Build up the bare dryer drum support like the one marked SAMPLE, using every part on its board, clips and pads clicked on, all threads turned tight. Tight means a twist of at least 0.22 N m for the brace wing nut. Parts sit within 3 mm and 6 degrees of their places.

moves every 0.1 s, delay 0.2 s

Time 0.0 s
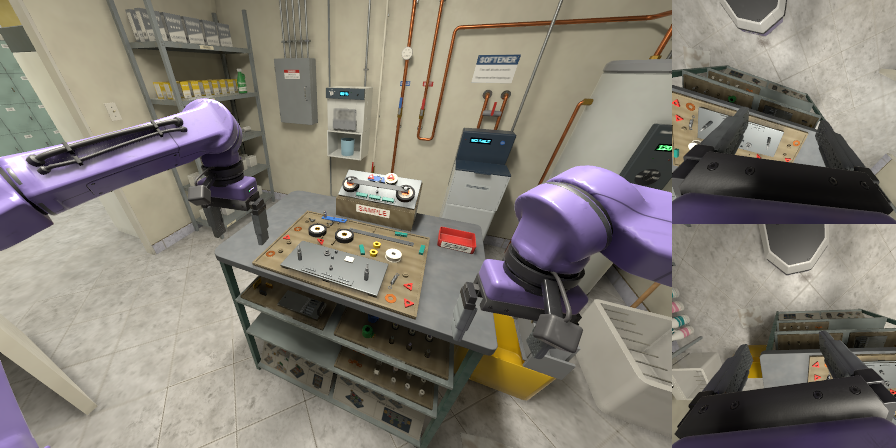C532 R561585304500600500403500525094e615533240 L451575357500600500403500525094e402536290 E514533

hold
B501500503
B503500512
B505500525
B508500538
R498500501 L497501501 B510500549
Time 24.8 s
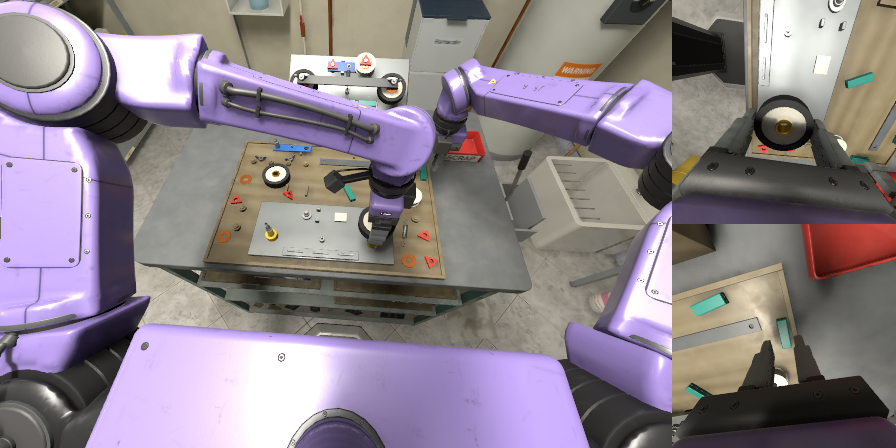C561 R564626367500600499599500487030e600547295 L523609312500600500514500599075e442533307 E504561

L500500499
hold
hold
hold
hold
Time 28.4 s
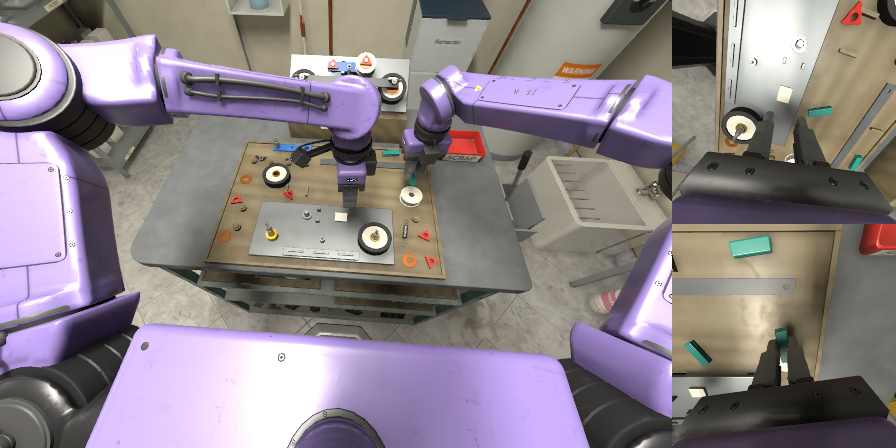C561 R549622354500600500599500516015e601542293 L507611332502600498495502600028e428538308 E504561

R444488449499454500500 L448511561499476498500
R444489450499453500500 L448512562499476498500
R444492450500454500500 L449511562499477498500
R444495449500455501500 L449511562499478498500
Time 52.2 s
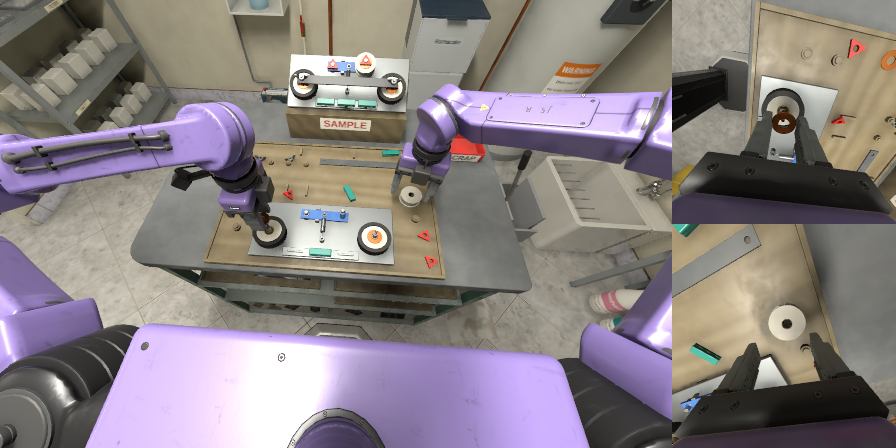C561 R549623343500600499595500469070e606541288 L463611316500600500507500600033e384555287 E504561

hold
hold
hold
hold
hold
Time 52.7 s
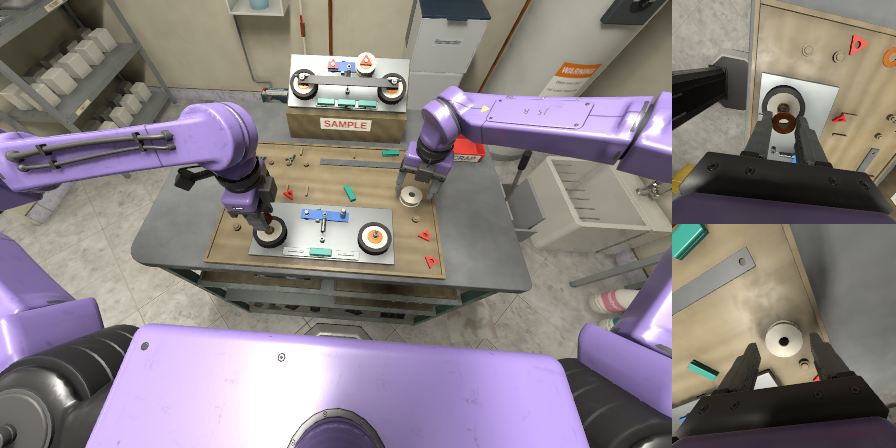C561 R552626346500600500595500468070e607543289 L464611316500600500507500600033e385555288 E504561

hold
R500507500 L500504499
R500515500 L500509499
R501521500 L500512499
R500522500 L500514500
R500517500 L500517500e499510502
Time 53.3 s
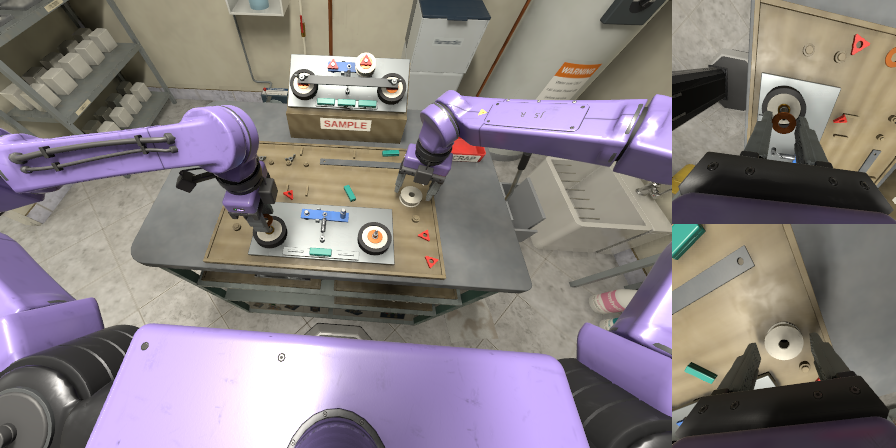C561 R552628346500600500595500468070e607544290 L464612316500600500507500600033e385555288 E504561

R500511500e498502503 L500520500e499512502
R500506500 L500520500
L500518500
L499512500
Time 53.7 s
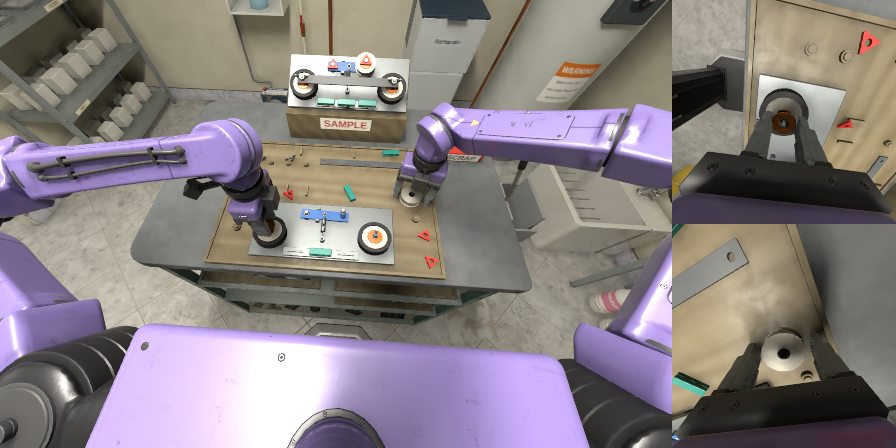C561 R552634346500600500595500468070e606546291 L464618316500600500507500600033e385558289 E504561

L500507500
hold
R500499500499500500460
R500500500499500500460
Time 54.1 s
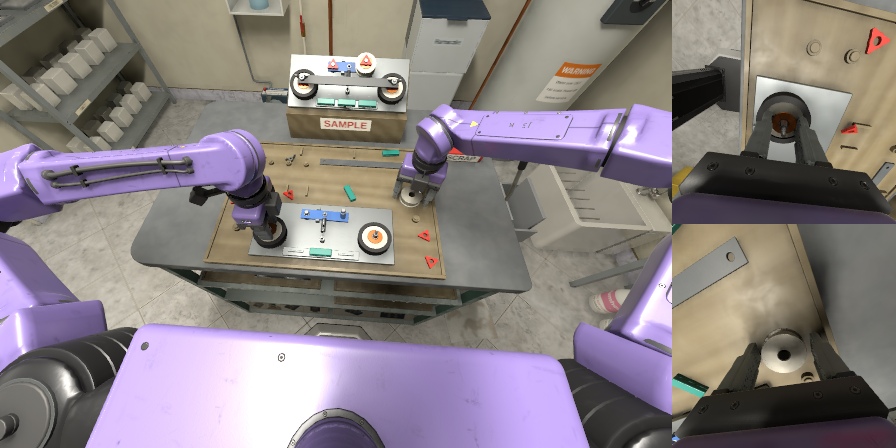C561 R552634346500600500595500468070e606546291 L464622316500600500507500600033e385560289 E504561

R500500500500500500460
R500500500500500500490
R500500500500500500490
R500500500500500500490
R500498499 L500500500500500500510
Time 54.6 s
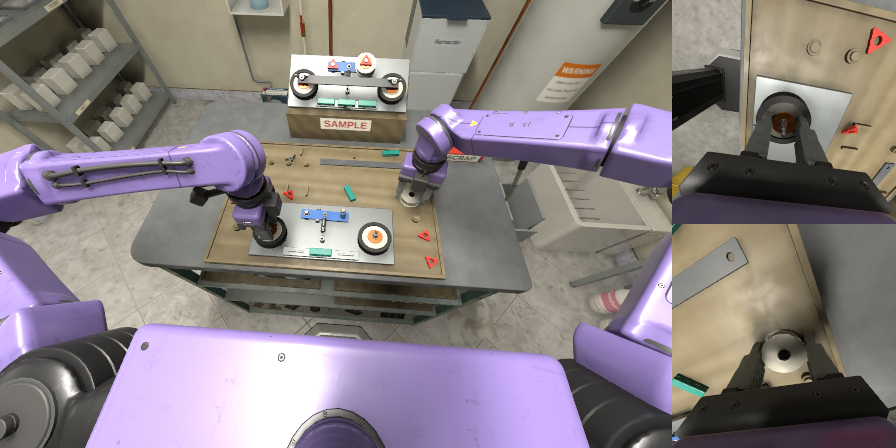C561 R552634346500600500595500468054e606546291 L464622316500600500507500600033e385560289 E504561

R498491499
R494482497500501500500 L500498500
R480474492500503500500 L500491499
R464470486500505500500 L499481501
R448470480500508500500 L494470509
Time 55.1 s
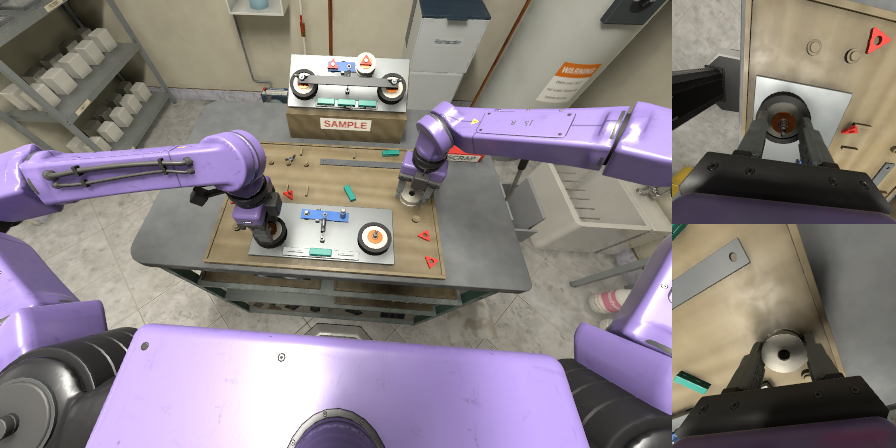C561 R551632346500600500595500467054e606545291 L464622316500600500507500600043e385560289 E504561

R438472476500511500500 L488466521
R433475475500513500500 L479476537
R432478474499513501500 L472493551500500500505e497506498
R433483474499512501500 L467510559e498515502
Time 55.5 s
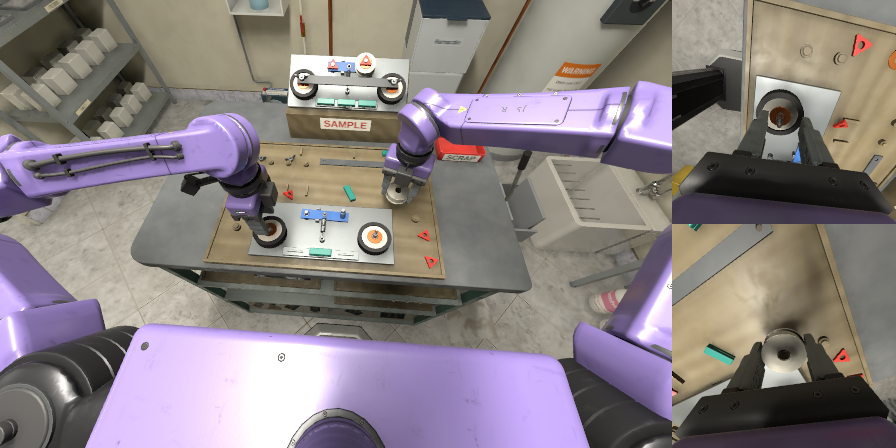C561 R538623341500600500592500460054e600540292 L463614318500600500507500600043e384557288 E504561

R437489476499511501500 L465520563
R447494479500508500500 L464525563
R460498484 L465527563
R475499490500502501500 L467526558
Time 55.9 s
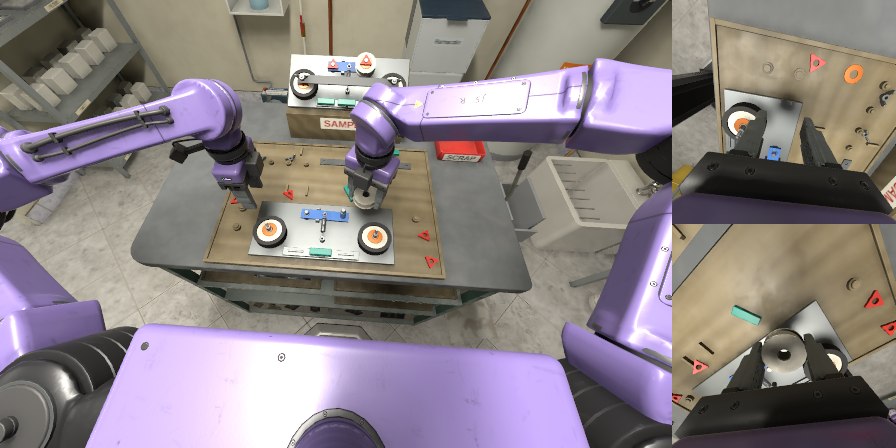C561 R517617333500600500585500448054e588536296 L454614335500600499507501600048e384560288 E504561

R488500495500501501500 L471524553
L477519543
L482515532
L489509520
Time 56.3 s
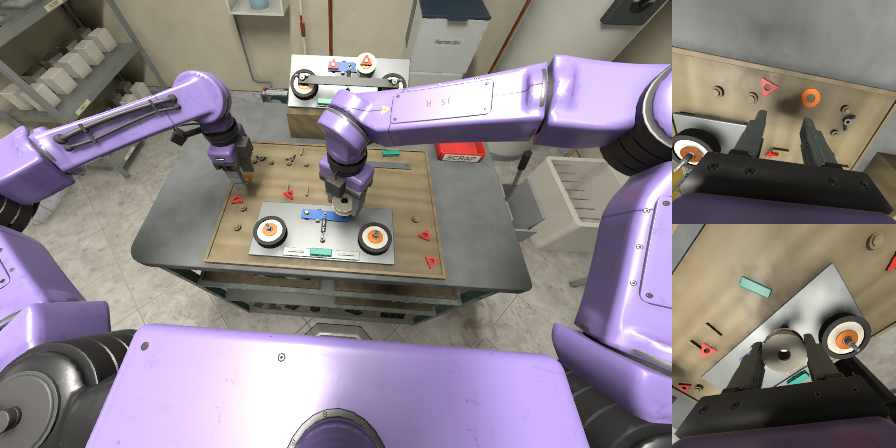C561 R507616329500600500583500444054e581536299 L443622354501600499507501600048e387563292 E504561

hold
hold
hold
hold
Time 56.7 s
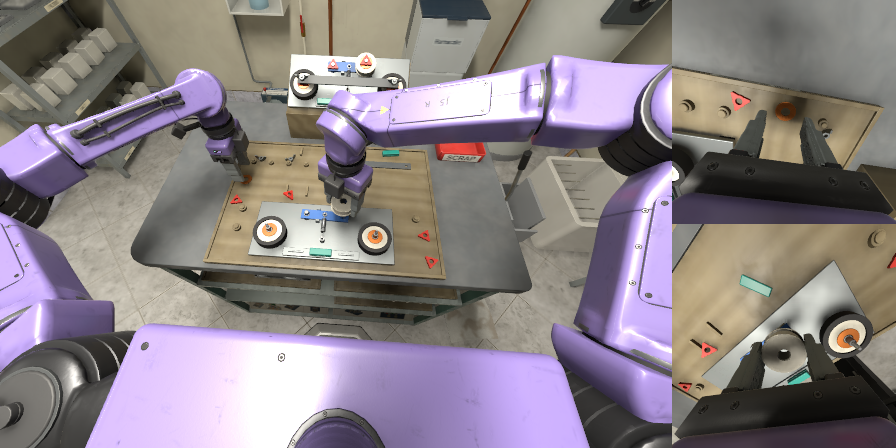C561 R506616329500600500583500444054e581536299 L438626362500600499507501600048e389564295 E504561

hold
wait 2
R500505499 L500508500e500507501
R500509498 L500516500500501500500
R500513497 L500522500
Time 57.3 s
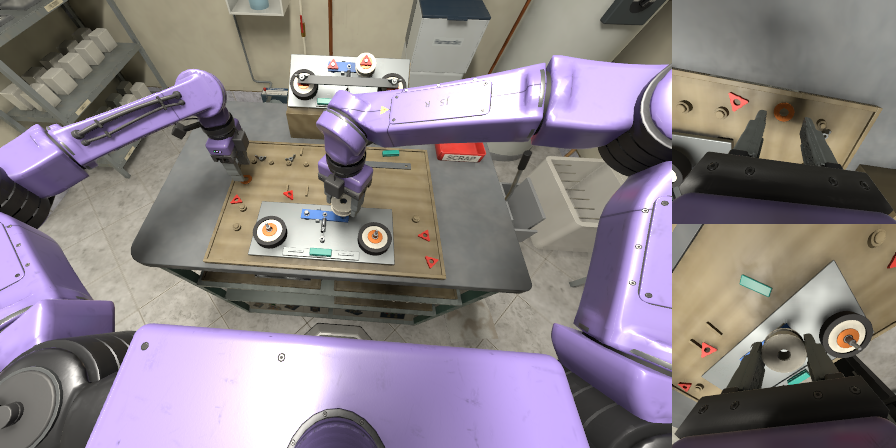C561 R506616329500600500583500444054e581536299 L438626362500600500507500600048e389564295 E504561

R500514498 L500523500
R500517499 L500518500
R500520500 L500511500
R500521500 L500505500
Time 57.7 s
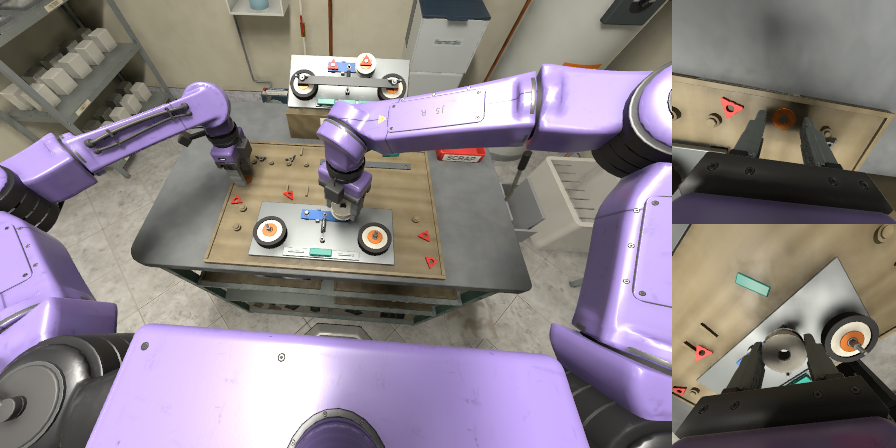C561 R506620328500600500583500444054e580537300 L438633362500600500508500600048e389567295 E504561

R500519500 L500502500500500500488
R500513499
hold
hold
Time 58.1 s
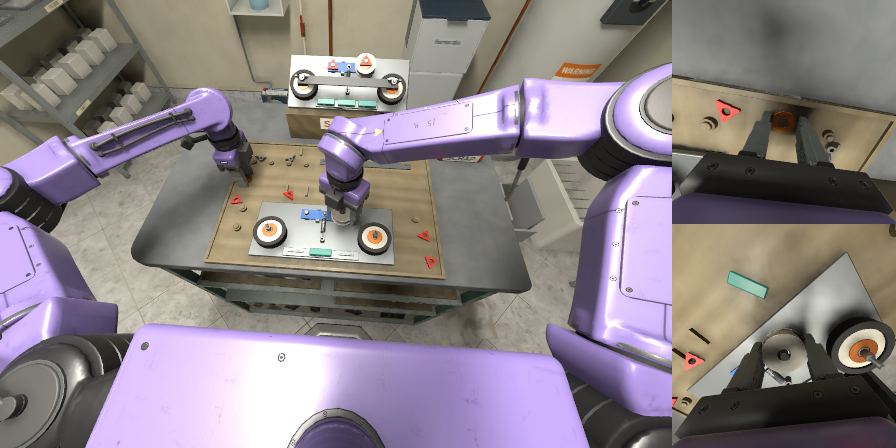C561 R506627328500600499583500444054e579540301 L438635363500600500508500600036e389568295 E504561

L500501499500500500494
hold
R500500500500500500511
hold
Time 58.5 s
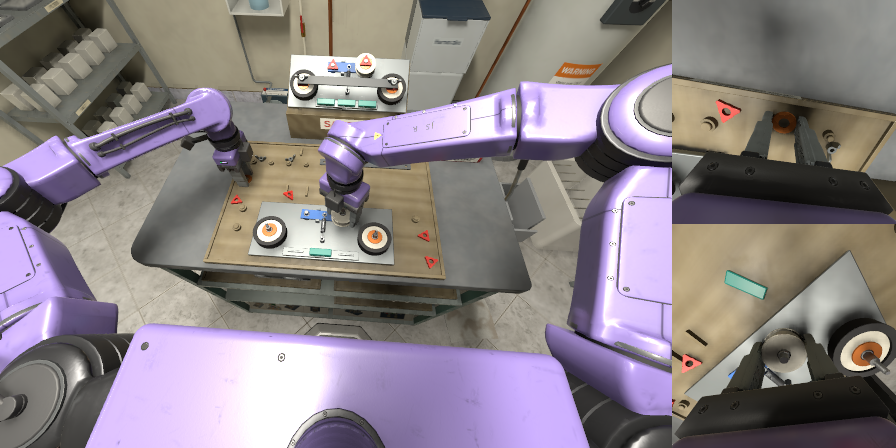C561 R506628328500600500583500444054e579541302 L438635362500600500508500600033e389568296 E504561

R500500500
hold
R500498500 L500499500
R500490500 L502491499
R501479503500499500500 L507482497
R508469513500491500500 L522475489
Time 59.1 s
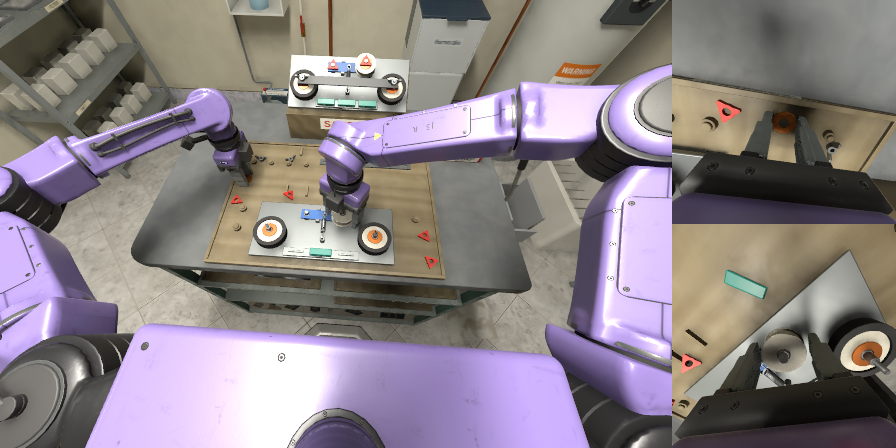C561 R506628328500600500583500444065e579541302 L438635362500600500508500600033e389568295 E504561

R517465526500480500500 L539474480e506490505
R526474540500464500500 L554477473
R532488550499451500465 L563481469
R534500552499443500500 L568484467
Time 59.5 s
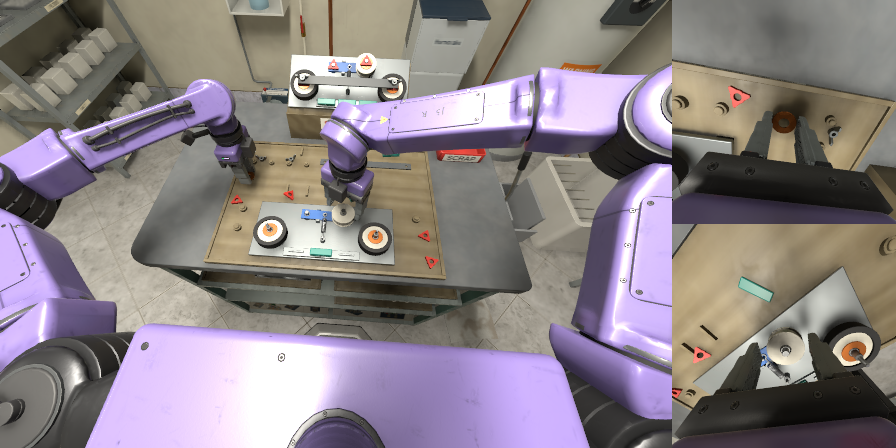C561 R508620331500600500587500451065e582538300 L444628360500600500508500600033e390565296 E504561

R533507551500439500500 L569486466e527486520
R531509548501438500500 L569487464e531486521
R530509546501437500500 L569486464e534486521
R529509545501437500500 L569486464e539484521
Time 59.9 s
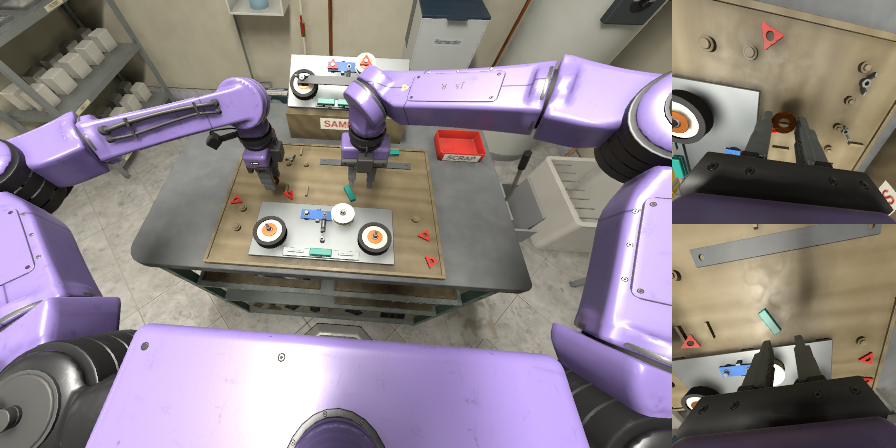C561 R518617347500600499600500505030e584540300 L464623350500600500508500600033e396561301 E504561

R529510546501436500500 L568487465e543483520
R530511547501436500500 L566490466e548484519
R532511549501437500500 L562493468e547487516
R533511551500441500500 L552496473e540490512
